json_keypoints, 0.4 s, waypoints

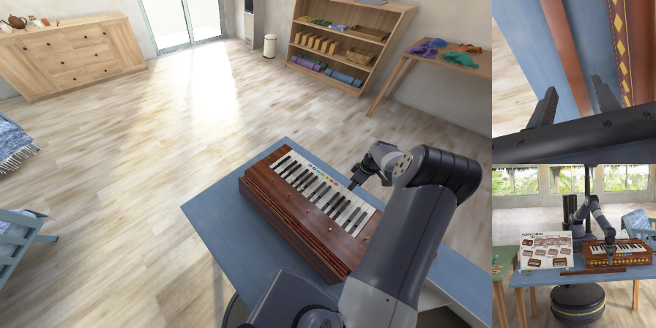R 645 76 81, 0 0 -100, -98 21 0, 50. Base. Camera 2 200 775, 50 38 -78, 61 -79 0
{"arm": {"points": [645.1, 76.5, 200.8, 679.8, 69.1, 80.8, 610.9, 83.8, 80.7]}, "base": [0.0, 0.0, 0.000]}

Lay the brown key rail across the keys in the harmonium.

{"arm": {"points": [619.3, -35.5, 166.0, 653.9, -43.1, 46.0, 584.9, -28.6, 45.9]}}
